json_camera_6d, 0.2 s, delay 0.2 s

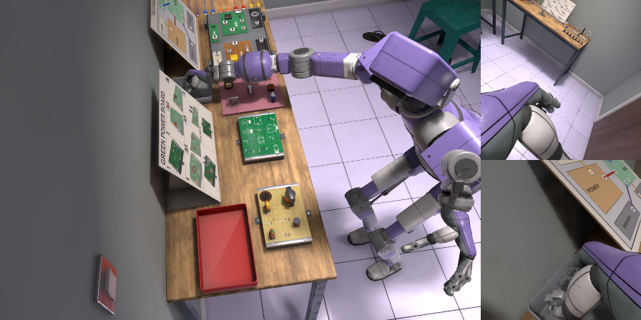R -238 -285 1643, -67 69 28, -48 -69 54, 14, tips 15 26 124, 15 68 125, 7 43 72, -10 40 65. L 392 227 832, -65 72 25, -71 -69 15, 96, tips 15 12 123, 21 -106 124, 4 -106 125, -13 -107 122. Base. Camera 1197, -8 -58 -81
{"right": {"position": [-0.238, -0.285, 1.643], "rotation": [-0.567, -0.228, -0.792, -0.479, -0.691, 0.542], "gripper": 0.014, "thumb": [0.015, 0.026, 0.124], "index": [0.015, 0.068, 0.125], "middle": [0.007, 0.043, 0.072], "ring": [-0.010, 0.040, 0.065]}, "left": {"position": [0.392, 0.227, 0.832], "rotation": [-0.277, 0.078, -0.958, -0.706, -0.693, 0.148], "gripper": 0.096, "thumb": [0.015, 0.012, 0.123], "index": [0.021, -0.106, 0.124], "middle": [0.004, -0.106, 0.125], "ring": [-0.013, -0.107, 0.122]}, "base": [0.000, 0.000, 0.000]}

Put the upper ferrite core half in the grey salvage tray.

{"right": {"position": [-0.234, -0.297, 1.632], "rotation": [-0.567, -0.227, -0.792, -0.479, -0.691, 0.541], "gripper": 0.014, "thumb": [0.015, 0.024, 0.124], "index": [0.015, 0.070, 0.125], "middle": [0.007, 0.043, 0.074], "ring": [-0.010, 0.040, 0.065]}, "left": {"position": [0.392, 0.227, 0.832], "rotation": [-0.277, 0.078, -0.958, -0.706, -0.693, 0.148], "gripper": 0.096, "thumb": [0.015, 0.012, 0.123], "index": [0.021, -0.106, 0.124], "middle": [0.004, -0.106, 0.125], "ring": [-0.013, -0.107, 0.122]}, "base": [0.000, 0.000, 0.000]}
